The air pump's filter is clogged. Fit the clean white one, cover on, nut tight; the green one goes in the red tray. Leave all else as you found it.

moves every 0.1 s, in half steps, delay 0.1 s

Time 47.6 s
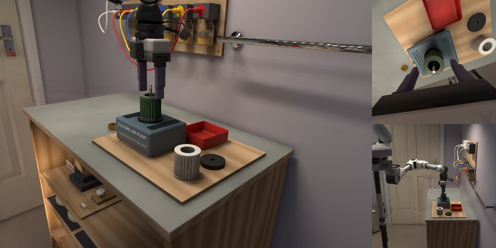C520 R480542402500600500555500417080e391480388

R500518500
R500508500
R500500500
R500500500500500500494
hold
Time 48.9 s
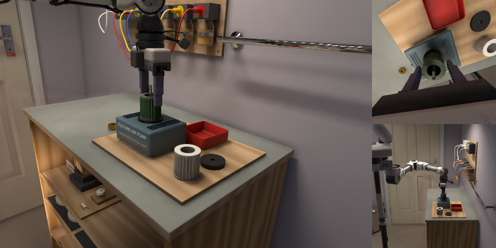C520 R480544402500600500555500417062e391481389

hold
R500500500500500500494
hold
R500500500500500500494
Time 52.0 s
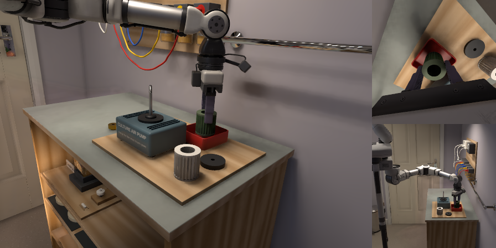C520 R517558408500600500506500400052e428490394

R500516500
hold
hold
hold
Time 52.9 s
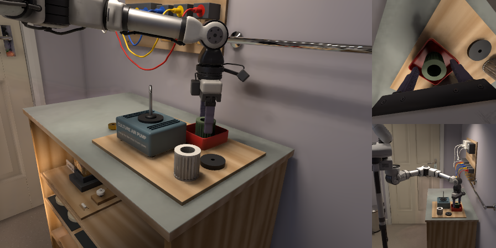C520 R517561408500600500506500400078e428491394

R500434500500496500500e497478500
R500410500500492500500e496464499
R499396493500490500500
R496396482500488500500
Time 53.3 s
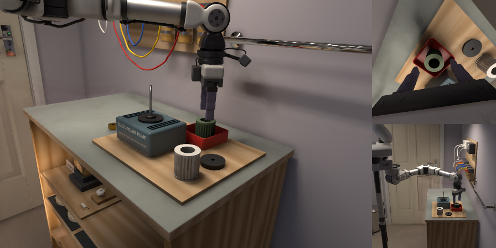C520 R516547408500600500510500400078e427483394

R487412453500486500500
R479434427500484500500
R472462403500486500500
R468482393497486500500
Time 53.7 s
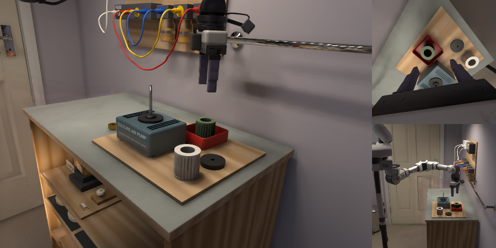C520 R514531398500600501519501402078e422475393

R466500389497486500500
R468514390499486501500
R471538399500486500500
R475562411499484499500
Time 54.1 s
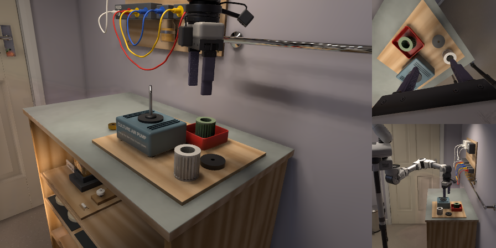C520 R507531376500600501529501404078e418473392

R482584435497484500500
R490592459499486501500
R494576480499490501500
R499550493
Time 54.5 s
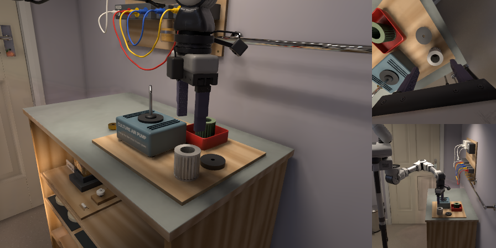C520 R504548364500600501538501408078e419479394

R499524499
hold
hold
hold
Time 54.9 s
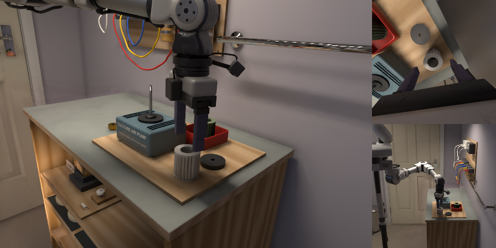C520 R504552363500600500539500408078e419481394

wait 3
R500518503
R500538503
R500550503
R500544503
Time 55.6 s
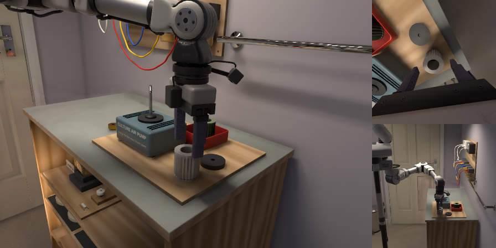C520 R504558364500600500539500408078e420484394

R500528503
hold
hold
R500500500501500499494
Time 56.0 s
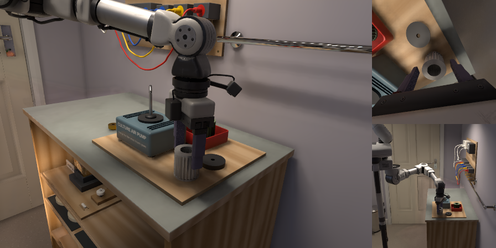C520 R504562364500600500539500408078e420486394

hold
R500500500
R500500500500500500494
hold
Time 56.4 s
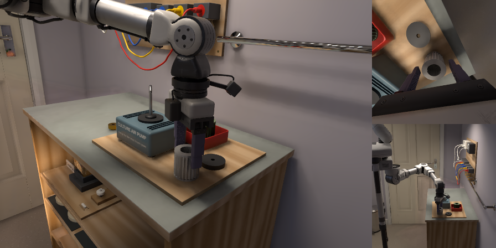C520 R504562364500600500539500408066e420485394

R500500500500500500494
hold
R500500500500500500494
hold
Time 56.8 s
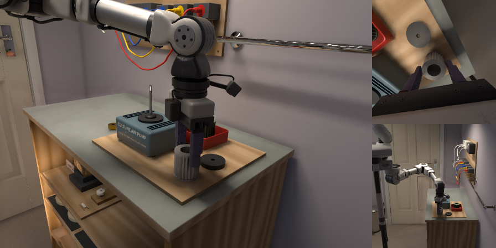C520 R504562364500600500540500408054e420486394

R500500500500500500494
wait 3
R500500500500500500494
hold
hold
R500486500
R500468500
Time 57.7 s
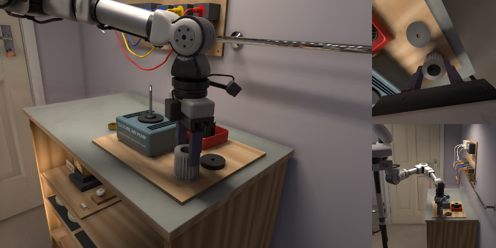C520 R504562364500600500540500408052e420485394

R500438500500496500500e494476497
R500414500499492501500
R500396500499488501500
R499388501500486500500
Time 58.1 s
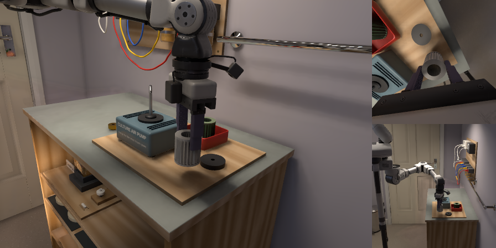C520 R504548364500600500543500410052e418478393

R494388509500486500500
R488392521500486500500
R474408544500484500500
R463426564500482500500
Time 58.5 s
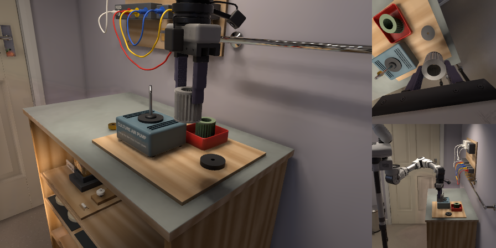C520 R502526367500600500551500414052e413467391

R451452584499482501500
R446474593499484501500
R442492597500486500500
R440498595501486501500e442516491
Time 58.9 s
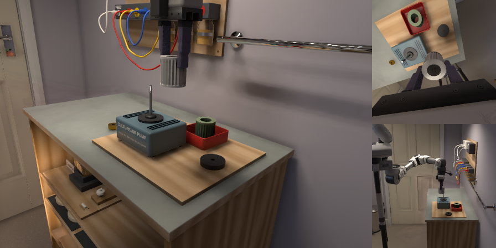C520 R492517384500600499561499421052e400466388

R444500588501488501500
R454502575501490501500
R469508551500492500500
R485514527
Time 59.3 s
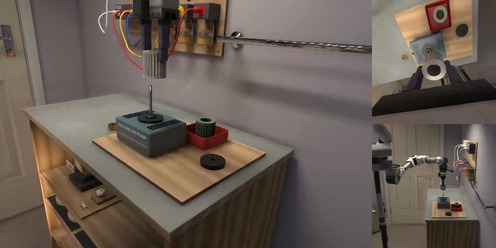C520 R482517400500600500567500426052e392469387

R494512511
hold
hold
hold
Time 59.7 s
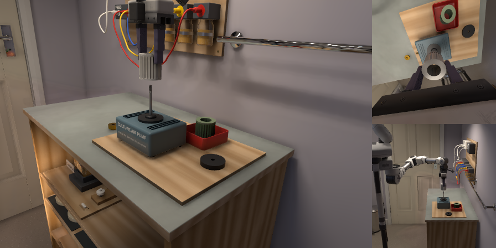C520 R480519403500600500568500427052e392470387

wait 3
R500512500
R501528499
R501554499500498500500
R500570500
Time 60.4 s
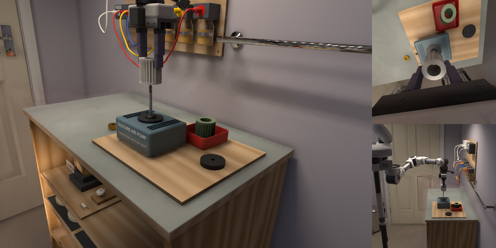C520 R480525402500600500569500427052e391472387

R499578499
R499574499
R500560500
R500544500
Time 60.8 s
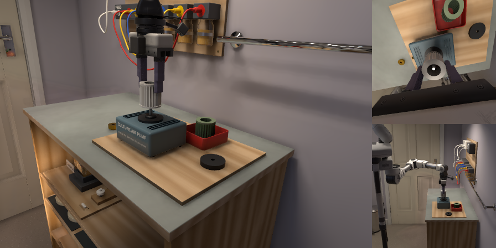C520 R480539402500600500569500428052e391479388

R500530500
R500522500
R500514500
hold
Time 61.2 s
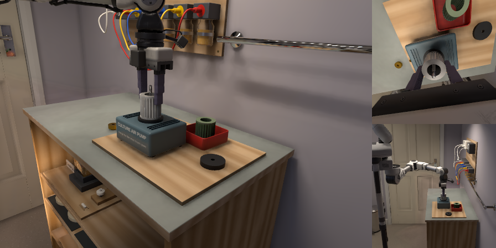C520 R480544402500600500569500428052e391481389

hold
R500502500500500500526
hold
hold
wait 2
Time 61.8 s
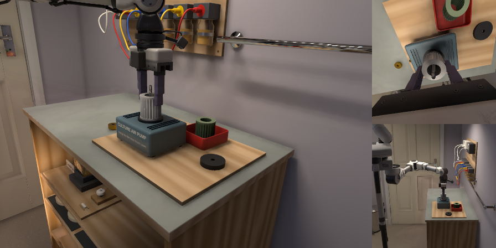C520 R480544402500600500569500428068e391481389

hold
hold
hold
R500486500
R500468500
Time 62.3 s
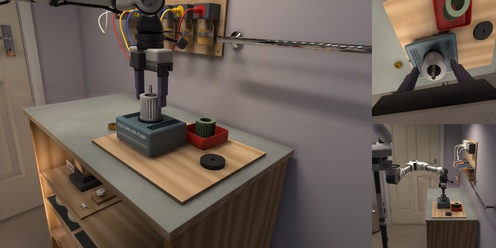C520 R480544402500600500569500428078e391481389

R500442500
R501428499
R514434491500498500500
R531454480500496500500
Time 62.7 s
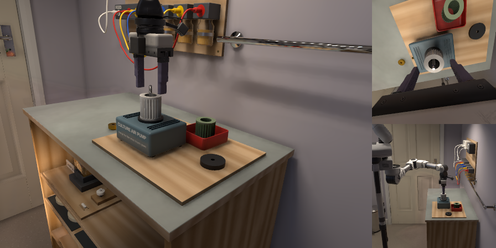C520 R481532402500600500569500428078e392474388

R556476463500492500500
R574492450500490500500
R588500441500488500500e586494517
R593502440500486500500e592496515
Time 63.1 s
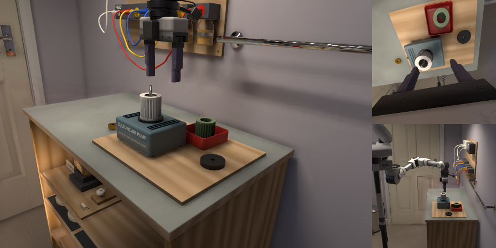C520 R493528394500600500573500432078e404471391

R593512437500484500500e595502512
R590524440500484500500
R577550447499484499500
R565572457499482499500
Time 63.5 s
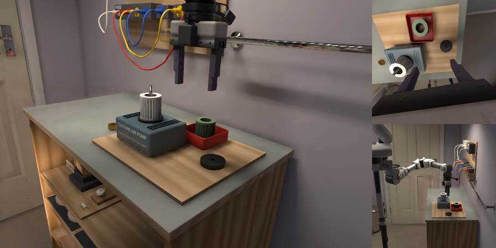C520 R511531382499600500580501440078e423473392

R542594471500482500500
R525602483501484499500
R510606493501486499500
R503598497500488497500
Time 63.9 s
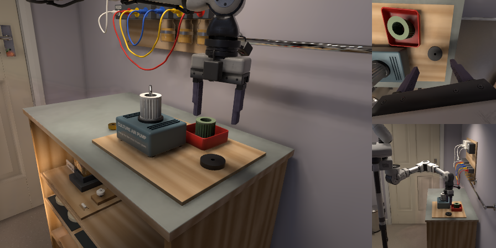C520 R519550377500600500587500450078e431481393

R500574500500490500500
R500546500500494500500
R500520500
hold
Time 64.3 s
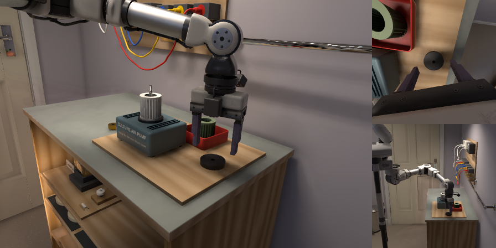C520 R519564377500600500589500455078e432487394

hold
R500500500
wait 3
R500514500
R499528501
R499536501
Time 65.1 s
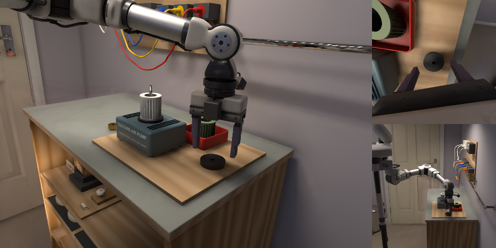C520 R519566377500600500589500455078e432488394

R500532500
R500520500
R500508500
hold
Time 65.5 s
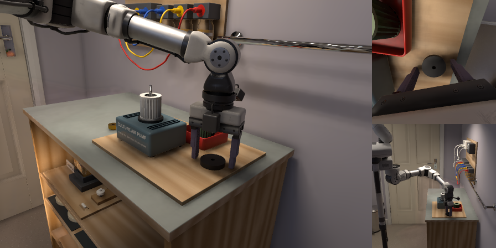C520 R519571377500600500589500455078e433490394

R500500500500500500460
R500500500500500500460
R500500500500500500460
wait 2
R500500500500500500460
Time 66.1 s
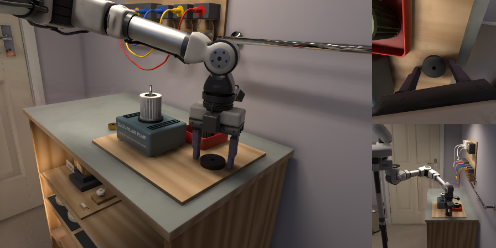C520 R519571377500600500589500455057e433490394

R500500500500500500490
R500500500500500500490
R500500500500500500490
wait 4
R500486500
R500468500
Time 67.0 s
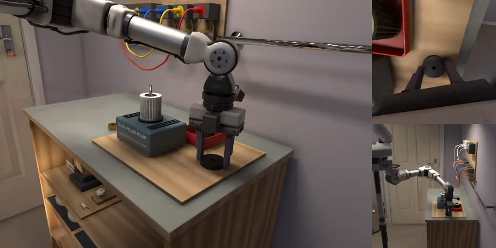C520 R519570377500600500589500455053e433490394

R500436500
R500412500
R500394500
R499390501
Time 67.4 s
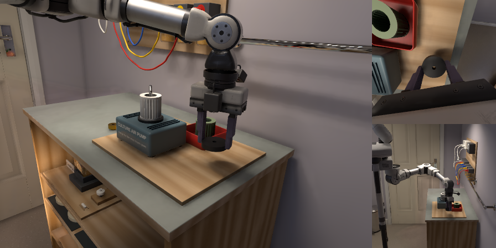C520 R519554377500600500589500455053e431482393

R489388509e480450495
R475394517e466456495
R452412532
R433432546
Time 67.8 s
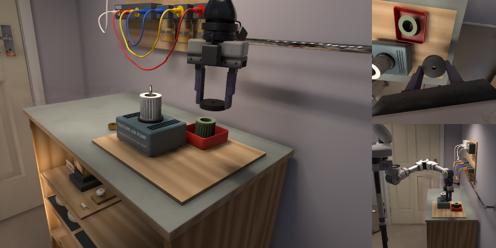C520 R514533380500600500589500455053e424472392

R417458556
R409480562
R406494565
R406498565
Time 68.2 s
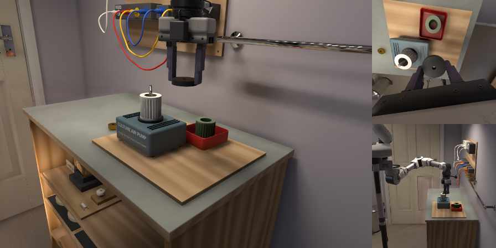C520 R496528392500600500589500455053e406470390

R414500559
R427502549
R451508533
R473514519
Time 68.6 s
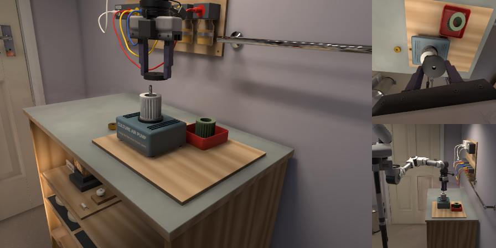C520 R481528402500600500589500455053e392471387

R490512507
hold
hold
hold
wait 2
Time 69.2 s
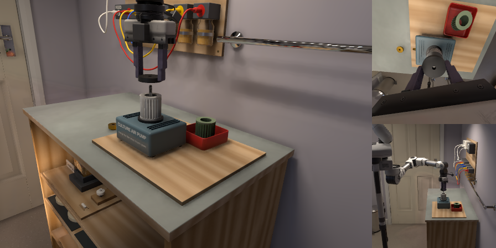C520 R480529403500600500589500455053e391472387

R500500500
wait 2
R500508500
R500516500
R500520500
R500520500
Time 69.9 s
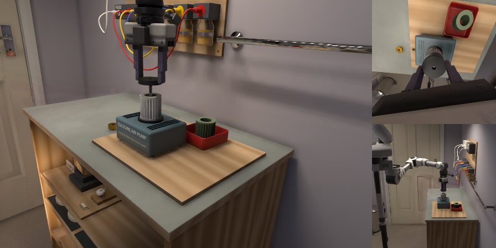C520 R480532403500600500589500455053e391473387

R500522500
R500526500
R500526500e499522504
R501524499e499522504
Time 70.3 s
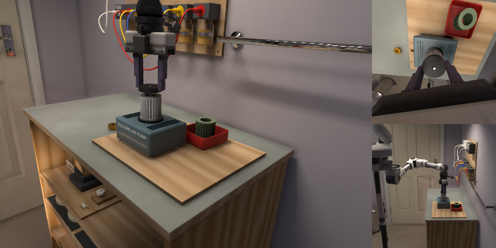C520 R480537403500600500589500455053e391476388

R501516499e500514503
Re501506501
hold
hold
R501506499
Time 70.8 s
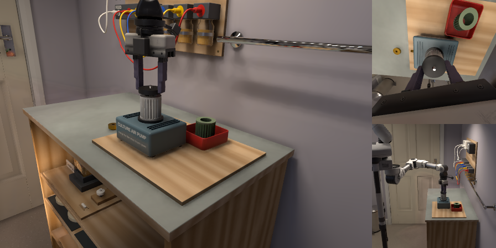C520 R480537403500600501589500455053e391476388

R501498499
R501500499
R500504500
R500510500
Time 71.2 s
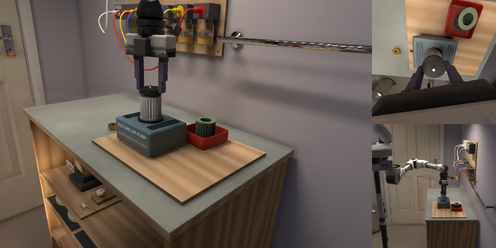C520 R480537402500600500589500455053e391476388

R500512500
hold
hold
R500502500500500500527
hold
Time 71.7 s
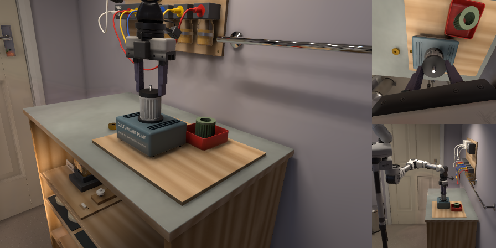C520 R480539403500600500589500455053e391477388

hold
hold
hold
hold
hold
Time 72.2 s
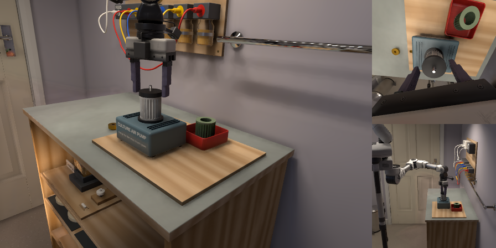C520 R480539403500600500589500455080e391477388

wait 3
R500486500
R500470500
R496452504500498500500
R486446511500494500472
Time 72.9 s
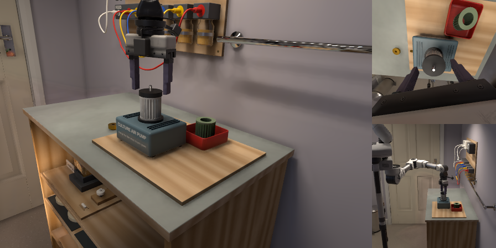C520 R480535403500600500589500455080e391474388

R466460529500486500500
R445480547500476500500
R426494564500470500500
R416500572500466500500
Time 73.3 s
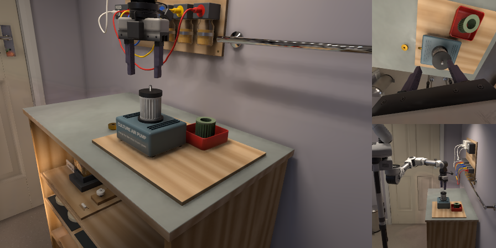C520 R473528409500600500594500466052e384472384

R415512573500460500500
R417526570500456500500
R429552562500454500500
R441576549500452500500
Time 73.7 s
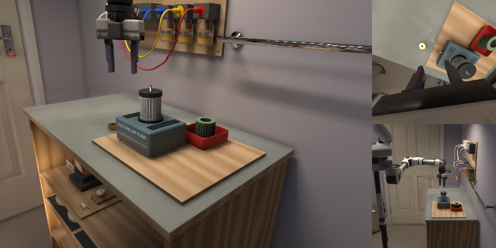C520 R456531424500600500600500494052e375474380

R464598532500454500500
R479608519501458501500e492552503
R493608507501462501500e497558506
R499600501500468500500e504550507
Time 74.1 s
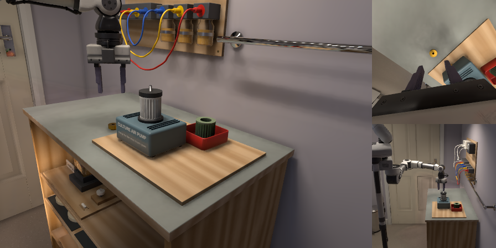C520 R449551430500600500597500525052e373484380

R501574499500476500500e506536506
R500548500500484500500
R500520500
hold
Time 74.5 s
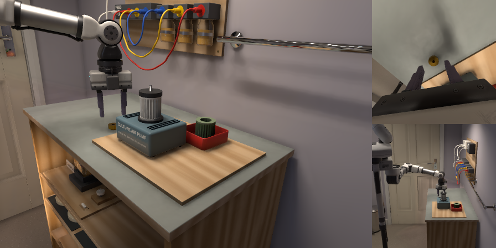C520 R449565430500600500592500540052e374490381

hold
R500500500
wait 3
R500516500
R500532500
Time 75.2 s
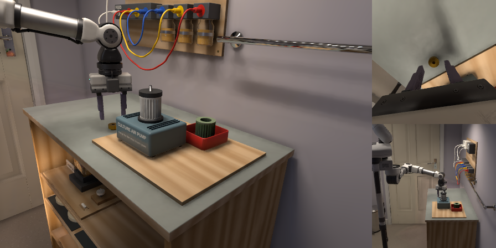C520 R449566430500600500592500540052e374490381

R500542500
R500538500
R500524500
hold
